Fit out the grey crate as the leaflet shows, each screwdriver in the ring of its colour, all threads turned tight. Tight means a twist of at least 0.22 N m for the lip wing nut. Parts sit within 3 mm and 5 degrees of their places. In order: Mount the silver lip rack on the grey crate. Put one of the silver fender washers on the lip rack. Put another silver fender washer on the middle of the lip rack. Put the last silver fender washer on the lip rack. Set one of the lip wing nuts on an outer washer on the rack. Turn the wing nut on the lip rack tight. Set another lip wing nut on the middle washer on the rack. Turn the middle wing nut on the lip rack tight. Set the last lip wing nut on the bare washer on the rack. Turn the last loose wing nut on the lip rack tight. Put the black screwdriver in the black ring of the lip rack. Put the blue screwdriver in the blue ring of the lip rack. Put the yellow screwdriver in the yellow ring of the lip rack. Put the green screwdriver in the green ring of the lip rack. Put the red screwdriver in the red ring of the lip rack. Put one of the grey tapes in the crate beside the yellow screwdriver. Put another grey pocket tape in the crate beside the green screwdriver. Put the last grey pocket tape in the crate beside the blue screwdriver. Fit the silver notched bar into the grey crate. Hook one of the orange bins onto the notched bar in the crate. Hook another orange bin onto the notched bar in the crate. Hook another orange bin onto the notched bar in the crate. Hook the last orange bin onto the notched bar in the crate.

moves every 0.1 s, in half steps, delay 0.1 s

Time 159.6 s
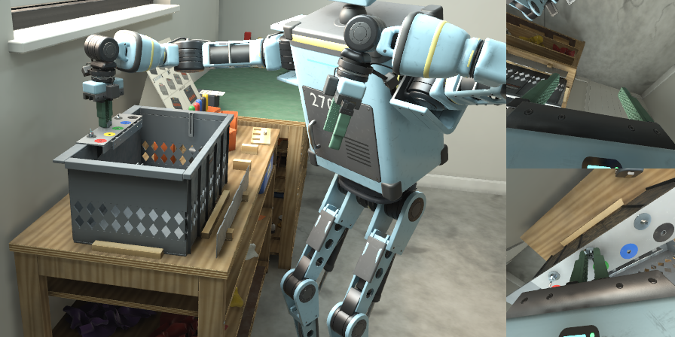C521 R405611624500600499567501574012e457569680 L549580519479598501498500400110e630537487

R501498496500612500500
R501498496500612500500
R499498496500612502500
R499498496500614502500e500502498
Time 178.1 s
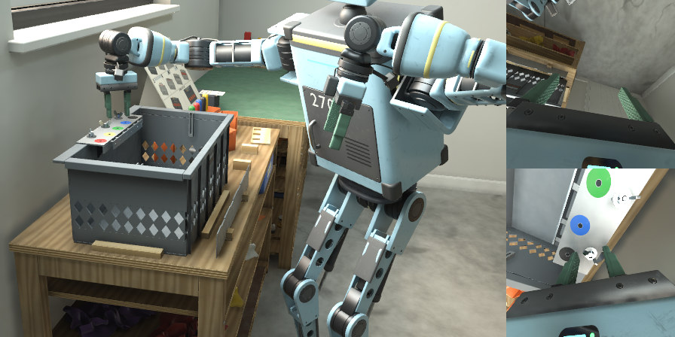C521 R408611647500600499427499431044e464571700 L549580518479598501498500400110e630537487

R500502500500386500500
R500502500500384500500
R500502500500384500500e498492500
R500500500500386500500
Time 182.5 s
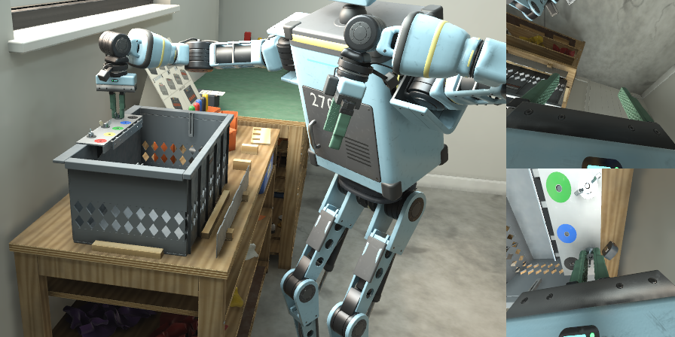C521 R408612648500600499402501518012e464573700 L549580519479598501498500400110e630537487

R501496494498566500500e499510494
R499496494498538500500
R499496494498516500500
Re499508496
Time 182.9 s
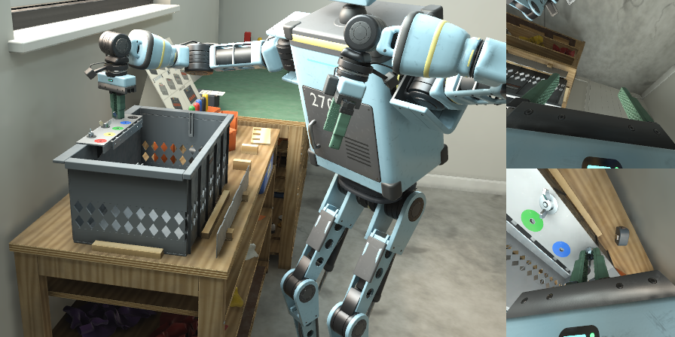C521 R408612648500600499417501556012e464574699 L549580519479598501498500400110e630537487

hold
hold
R500500500500500500500
hold
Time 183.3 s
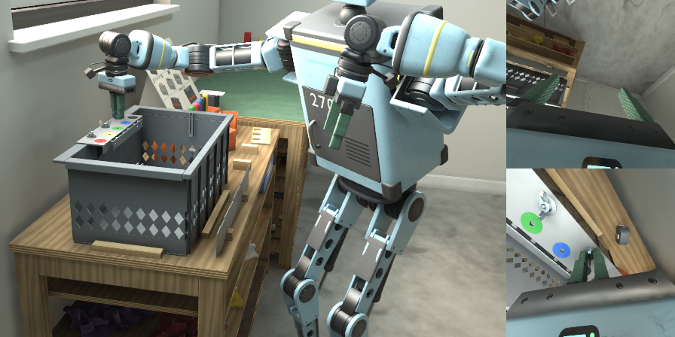C521 R408612648500600499418501557012e464575699 L549580519479598501498500400110e630537487

hold
R500500498
hold
R500498498500486500532
R499498496498460500500
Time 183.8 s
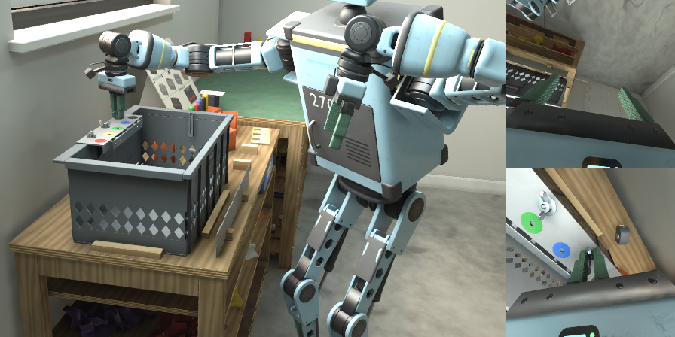C521 R408612647500600499416501554020e464575699 L549580518479598501498500400110e630537487

R499498496498428500500
R500498498500402500500e498488502
R500500500500388500500e499478508
R500500500500384500500
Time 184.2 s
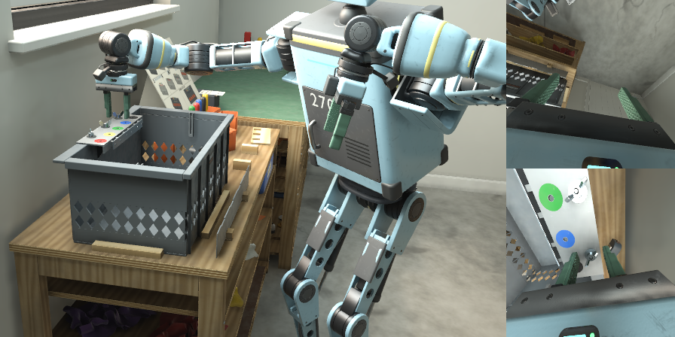C521 R408611647500600498401500490044e464573699 L549580518479598501498500400110e630537487

R500500502500386500500
R500500500498384500500
R500500500498386500500
R500500500500386500500e500492502
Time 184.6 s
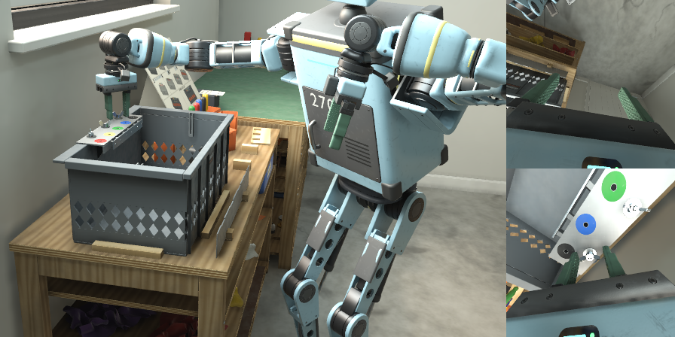C521 R408611647500600498442498418044e464572700 L549580518479598501498500400110e630537487

R500500500500384500500
R500498500500384500500
R500502500500384500500
R500500500500384500500
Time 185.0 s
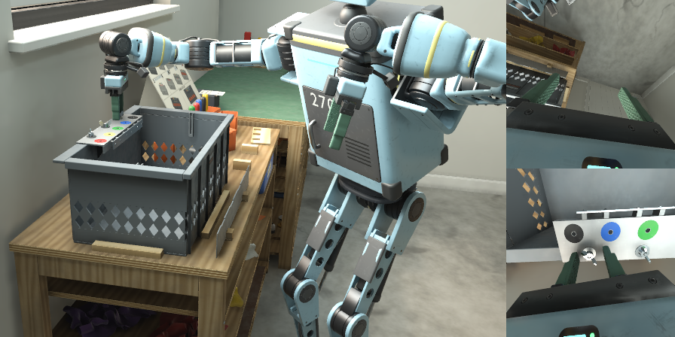C521 R408611647500600498524498403044e464571700 L549580518479598501498500400110e630537487

R500500500500386500500
R500500500500386500500e498490502
R500500500500386500500
R500498502500384500500
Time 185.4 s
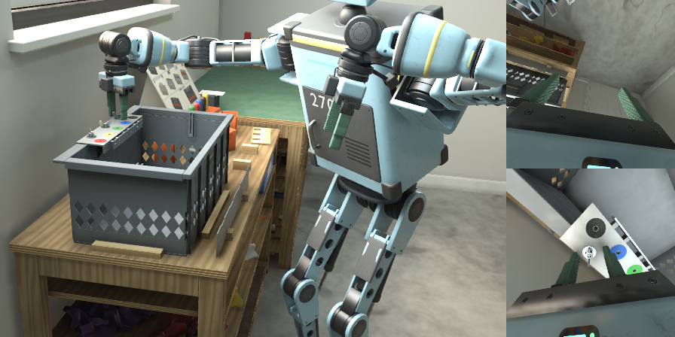C521 R408611647500600498589499454044e464569701 L549580518479598501498500400110e630537487

R500498500500384500500
R500500500500384500500
R500502500500384500500
R500500500500384500500
